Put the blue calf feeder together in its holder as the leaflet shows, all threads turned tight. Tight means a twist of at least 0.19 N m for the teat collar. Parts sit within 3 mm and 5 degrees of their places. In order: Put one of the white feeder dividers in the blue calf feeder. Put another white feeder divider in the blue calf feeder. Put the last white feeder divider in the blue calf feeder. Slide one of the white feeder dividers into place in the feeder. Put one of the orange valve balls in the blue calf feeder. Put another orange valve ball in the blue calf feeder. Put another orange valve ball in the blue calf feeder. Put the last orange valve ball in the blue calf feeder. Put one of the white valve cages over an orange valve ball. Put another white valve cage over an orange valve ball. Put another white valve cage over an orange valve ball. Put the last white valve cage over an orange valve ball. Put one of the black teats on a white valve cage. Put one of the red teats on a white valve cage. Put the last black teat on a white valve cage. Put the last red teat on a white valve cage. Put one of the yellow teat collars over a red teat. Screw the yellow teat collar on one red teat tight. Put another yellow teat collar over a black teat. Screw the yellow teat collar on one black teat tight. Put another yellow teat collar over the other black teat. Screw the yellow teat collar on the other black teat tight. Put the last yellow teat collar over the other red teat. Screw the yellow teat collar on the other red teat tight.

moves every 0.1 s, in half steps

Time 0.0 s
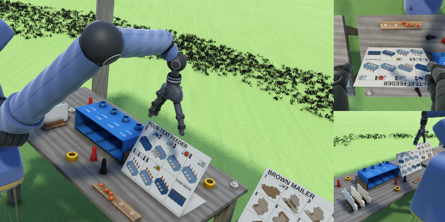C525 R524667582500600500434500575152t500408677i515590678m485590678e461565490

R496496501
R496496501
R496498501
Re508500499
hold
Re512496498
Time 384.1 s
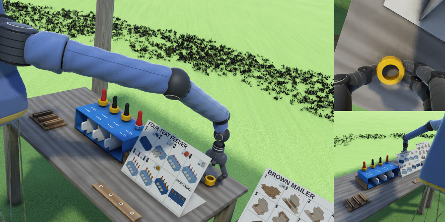C525 R594758618500600500407500537046t500466676i515536678m485534678e521612557

R494396501500498500500e507446484
R490392504
R483392509500494500500
R476398512498490502500
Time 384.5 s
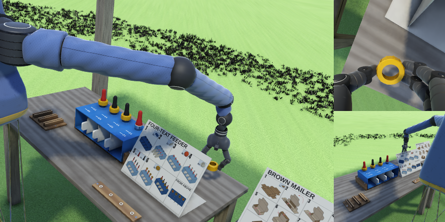C525 R592736619501600501406501535046t500466676i515536678m485534678e522598548

R467400518498486502500
R455406524498482500500
R444414530498476500500e499456496
R437422535498472502500
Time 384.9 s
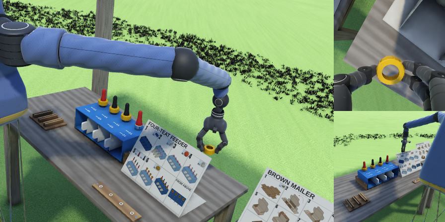C525 R583716624501600500402501522046t500466676i515536678m485534678e522587542

R430432541498470502500
R424442544500468502500
R421452546500466502500
R419462547498464502500e498476525
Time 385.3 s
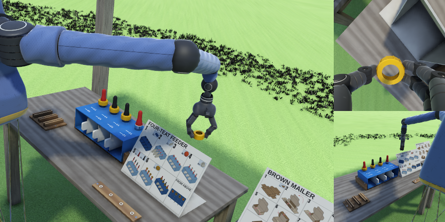C525 R568704633501600500400501497046t500466676i515536678m485534678e522581540

R419470547498464500500
R419470549500466500500
R419474547500466502500
R419474547500464502500
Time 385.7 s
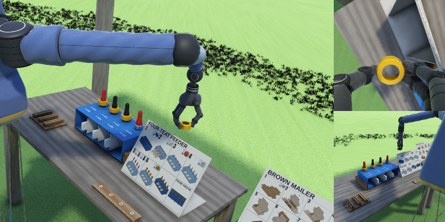C525 R551698643501600500404501471046t500466676i515536678m485534678e521576545

R417474547500464502500e498484537
R419476547500464502500e497480541
R419476547500464500500
R419476547500466500500
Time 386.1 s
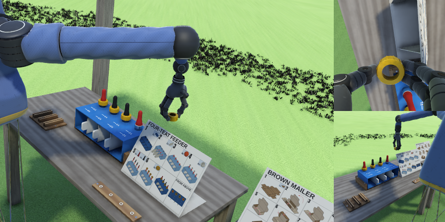C525 R533693654501600500416501446046t500466676i515536678m485534678e521572552

R419476547500466502500
R419478547498464502500e493482552
R419480547500464500500e491482554
R419484547500466500500e491488554
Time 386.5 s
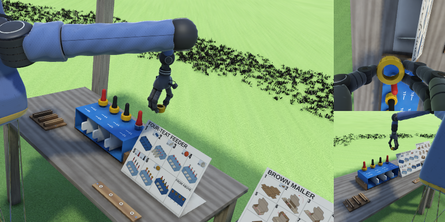C525 R516689665501600500433500426046t500466676i515536678m485534678e519567562

R418494545500466502500e491494554
R420504544500466502500
R428520541500468500500
R439534535500472500500
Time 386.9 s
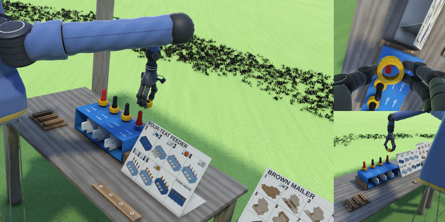C525 R499691674501600500455500411046t500466676i515536678m485534678e517566575

R459534521500484502500
R477526510502492502500
R490514502502496500500
R496502499
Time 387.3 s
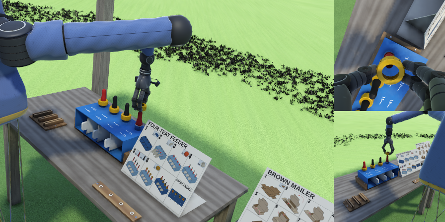C525 R494697678500600500463500407046t500466676i515536678m485534678e516569580

hold
hold
hold
hold
R498504500
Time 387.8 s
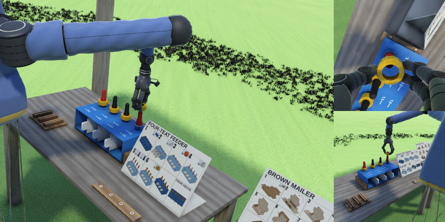C525 R494697678500600500463500407046t500466676i515536678m485534678e516569580

R496512503
R496528503e498514514
R496544503
R496560501
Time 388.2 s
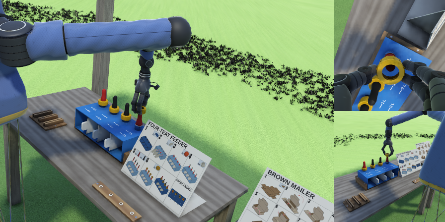C525 R494704678500600500463500407046t500466676i515536678m485534678e516572583

R496568499
R498566498
R498556498
R496540501e498522513
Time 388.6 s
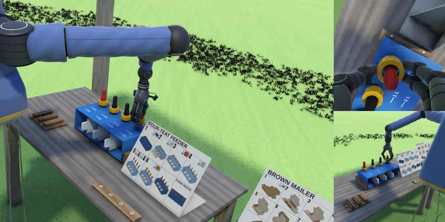C525 R494717678500600499463499407046t500466676i515536678m485534678e516581586

R496524501e498514511
R496508501
R498502498
hold
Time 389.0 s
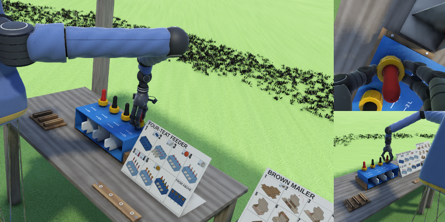C525 R494722678500600500463500407046t500466676i515536678m485534678e516582587

hold
R498500498500520500500t500523492i500480495m500481495
R498500498500542500500t500520494i500482496m500483496
R498502498500566500500t500518495i500484497m500485497
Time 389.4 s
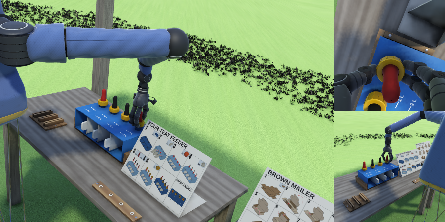C525 R494722679500600500449500414047t500466676i515536678m485534678e516584586

R498502498500586500500t500517496m500486497e505526491
R500500498500596500500t500516496i500485497
R498502498500598500500t500515496i500486497m500487497
R498502498500598500500m500488497e503530491
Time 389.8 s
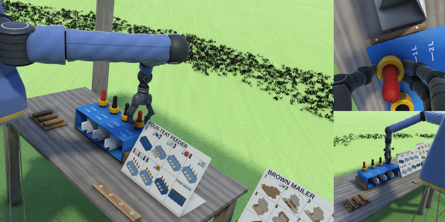C525 R494722678500600500406500466047t500465676i515536678m485534678e517589584

R498502498500598500500t500515496i500487497
R498502498500598500500e503528493
R498502498500598500500t500514497
R497502496500598502500i500488498m500489498e503526493
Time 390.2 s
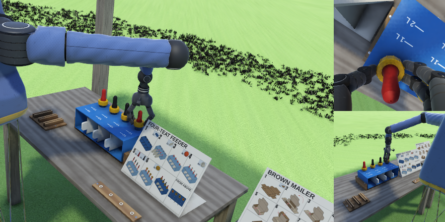C525 R495722678500600500407500537047t500465676i515536678m485534678e518594582

R497502496500600502500
R497502496500598500500
R495502497500598500500e501526494
R496502499500598500500
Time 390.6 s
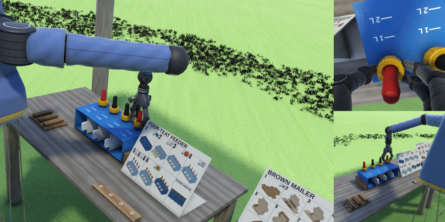C525 R495722678500600500448500585047t500465676i515536678m485534678e518598580

R496502499500598502500
R495502497500598502500e501524492
R496502499500594500500
R494502499500578500500e500494500
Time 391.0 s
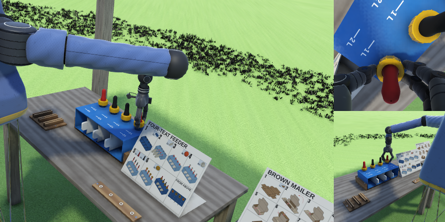C525 R494723677500600500526500597047t500465676i515536678m485533678e518602579

R496502499500556500500t500511497i500491498m500492498e500482502
R496502501500532500500t500504499i500497499m500497499
R496500499500516500500t500499500i500501500m500501500
Rt500498500i500502500m500502500
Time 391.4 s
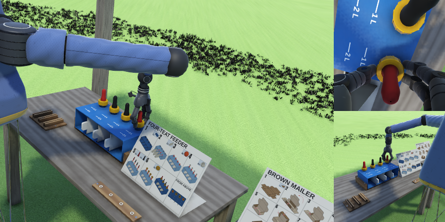C525 R494723677500600500551501586049t500464676i515536678m485534678e518600579

Rt500497500i500503500m500503500
Rt500496500i500504500m500504500
Rt500493500i500507500m500508500
Ri500504500
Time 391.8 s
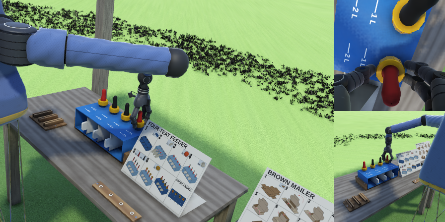C525 R494723677499600500552501585058t500459676i515541678m485539678e518600579

Ri500502500m500504500
R498498500500496500500t500499500
R498498500500480500500
R498496500500458500500
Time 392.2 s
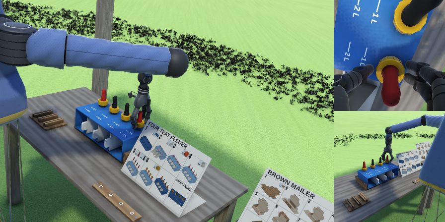C525 R494723677499600500547501588065t500456676i515543678m485543678e518600579

R498496500502432498500e499488506
R498498500502412498500
R498498500500406500500e498480511
R498498500498404500500
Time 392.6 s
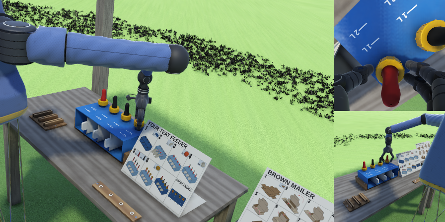C525 R494723677500600500488500599065t500456676i515543678m485543678e518596581

R498494502500404500500
R498498500500404500500e500484510
R498496500500404500500
R496496503500404500500e498478513
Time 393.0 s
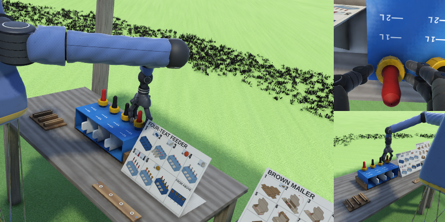C525 R495723678499600500424500565065t500456676i515543678m485543678e517591583

R496496503500404500500
R496496503502404498500
R496498501502402500500e496478511
R496496499500402500500
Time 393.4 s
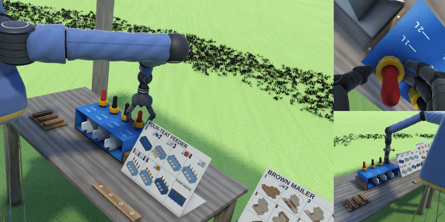C525 R495723678500600500400500498065t500456676i515543678m485543678e517586585

R494494501500404500500
R494496501500402498500
R496498501500404498500e493478517
R496498499500404500500
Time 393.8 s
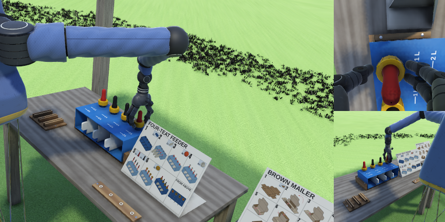C525 R494723678500600500427500432065t500456676i515543678m485543678e515581588

R494496499500402500500e493476516
R493496497500404500500
R496496499500404500500e492472514
R497498496500402500500
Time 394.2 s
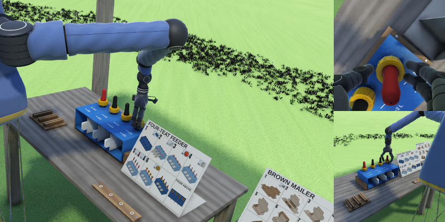C525 R494723678500600500492500400065t500456676i515543678m485543678e514574591

R496496499500400500500
R496496499500400500500e491474516
R498496498500400500500
R495496497500398500500e487472520
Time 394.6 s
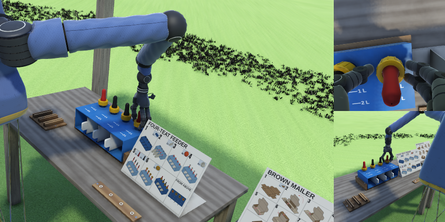C525 R494723678500600500563500422065t500456676i515543678m485543678e511568595

R495496497500398500500
R497496496500404500500
R498498498500422500500e500500500
R498496498500444500500t500504500i500496500m500496500e512530486
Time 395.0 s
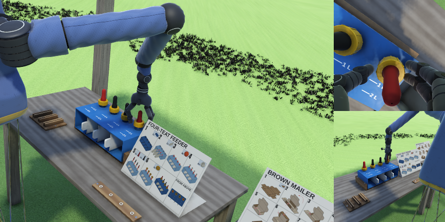C525 R493723678500600500598500481065t500456676i515543678m485543678e509563597

R499498496500468500500t500505500i500495500m500495500e513534483
R500498498502486500500t500505500i500495500e510522486
Rt500505500i500495500m500495500
Rt500505500i500495500m500495500
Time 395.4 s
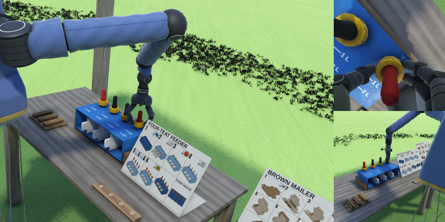C525 R494723677500600501600500496055t500461676i515538678m485538678e511567594

Rt500505500i500495500m500495500
Rt500499500i500501500m500495500
Rt500502500i500498500m500498500
R496496499500502500500t500508498i500493499m500495499e502512500
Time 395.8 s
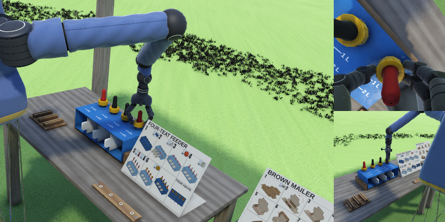C525 R494723677500600501600500496051t500462677i515538678m485535678e511567594

R496496501500518500500t500514497i500489498m500491498e512538486
R496498501500540500500t500514496i500488497m500490497e520562472
R496496501500566500500t500514496i500487497m500488497
R496496501500588500500
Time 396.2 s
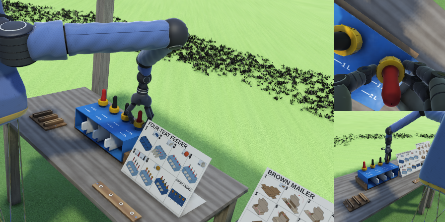C525 R494723678500600500594500467048t500465676i515536678m485534678e514576590

R496496503500596500500
R496496503500596500500
R496496503500598500500
R498496500500596500500e505528491
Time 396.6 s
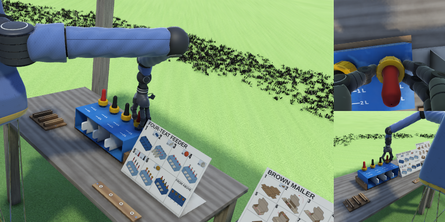C525 R494723678500600500548500412048t500465676i515536678m485534678e516583587

R498496500500596500500
R498496502500598500500
R498496500500596500500e503524493
R498496500500594500500
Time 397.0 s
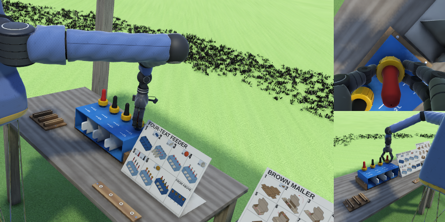C525 R494723678500600500477500403048t500465676i515536678m485534678e517588585

R498496500500596500500
R498496500500592500500e503522493
R498496500500586500500e502506500
R498496500500588500500
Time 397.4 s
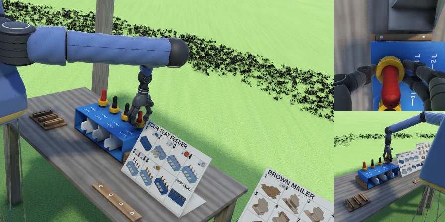C525 R494724678500600500420500440048t500465676i515536678m485534678e517591583

R498496500500592500500
R498496498500594500500
R498496498500598500500e501518496
R498496498500598500500
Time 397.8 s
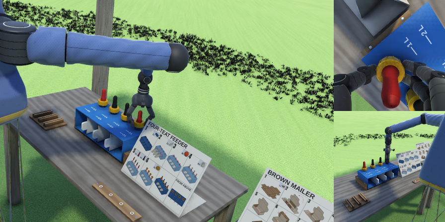C525 R495724678500600500400500507048t500465676i515536678m485534678e518595581

R498496498500596500500
R498496498500598500500
R498496498500596500500e501520494
R498496498500598500500
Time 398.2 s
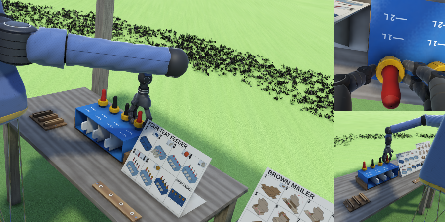C525 R495724678500600500431500572048t500465676i515536678m485534678e518600580

R498496498500596500500
R496496499500596500500e499520496
R496496499500598500500
R496496499500598500500
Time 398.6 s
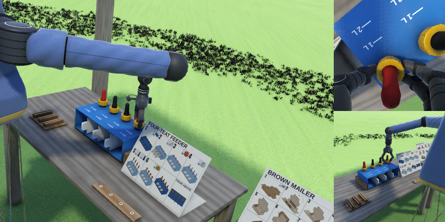C525 R494724677500600500497500600048t500464676i515536678m485534678e518604578

R496496499500588500500e500510498
R496496499500568500500e501484504
R496496499500548500500t500508499i500493499m500494499e501482504
R496496499500526500500t500501500i500499500m500499500
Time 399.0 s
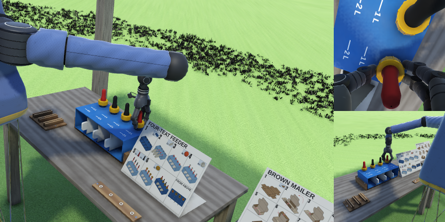C525 R494724677500600500549500587048t500464676i515536678m485534678e518603578

R498496498500512500500t500499500i500501500m500501500
Rt500498500i500502500m500502500
Rt500497500i500504500m500504500
Rt500494500i500506500m500507500
